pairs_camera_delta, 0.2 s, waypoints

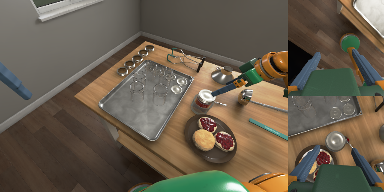R 297 -28 466, -22 30 93, 84 -43 34, 80. L -305 2 265, 0 62 78, 98 -15 12, 80. Camera 1450, 0 -62 -78

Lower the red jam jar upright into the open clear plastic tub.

done
